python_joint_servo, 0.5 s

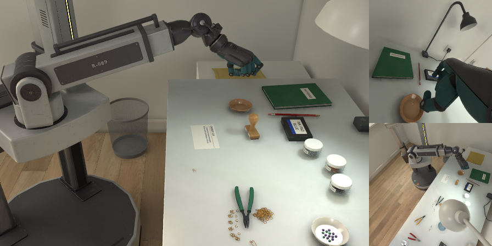R joints -60 102 50 -30 -60 51, 442 540 126, 17 23 -96, 94 27 23, 21, tips 17 20 105, 17 76 105, 7 36 86, -8 32 78, -18 32 70. Torso joints 429. Camera 1070 -410 699, -57 60 -56, 72 69 0
arm.servo_j([-1.045, 1.784, 0.050, -0.519, -1.045, 0.894])
arm.gripper.move(0.021)
arm.move_thumb(0.017, 0.020, 0.105)
arm.move_index(0.017, 0.076, 0.105)
arm.move_middle(0.007, 0.036, 0.086)
arm.move_ring(-0.008, 0.032, 0.078)
arm.move_little(-0.018, 0.032, 0.070)
torso.move(0.429)

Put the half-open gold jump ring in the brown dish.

finish()
